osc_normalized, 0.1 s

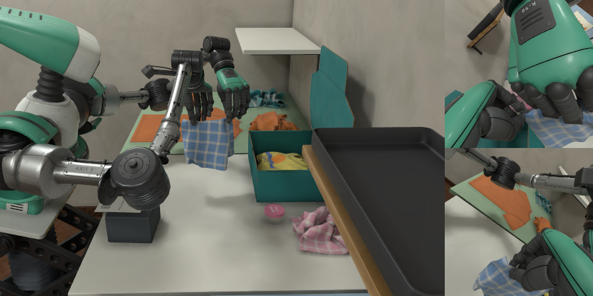R 445 85 1036, 6 8 -99, 6 99 8, 0, tips 16 37 125, 22 51 126, 4 49 126, -13 47 122, -28 49 109. L 547 92 1038, 7 -14 -99, -35 93 -15, 0, tips 16 -49 121, 24 -57 127, 5 -39 120, -13 -47 122, -28 -49 109. Base. Camera 502 -1009 1418, 2 92 -40, 100 -2 0

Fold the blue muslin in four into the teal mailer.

[0.000, 0.000, 0.000, 0.000, 0.000, 0.000, 1.00, 0.000, 0.000, 0.000, 0.000, 0.000, 0.000, 0.000, 0.000, 0.000, 0.000, 0.000, 0.000, 0.000, 0.000, 0.000, 0.000, 0.000, 0.000, 0.000, 0.000, 0.000, 1.00, 0.000, 0.000, 0.000, 0.000, 0.000, 0.000, 0.000, 0.000, 0.000, 0.000, 0.000, 0.000, 0.000, 0.000, 0.000, 0.000, 0.000, 0.000]
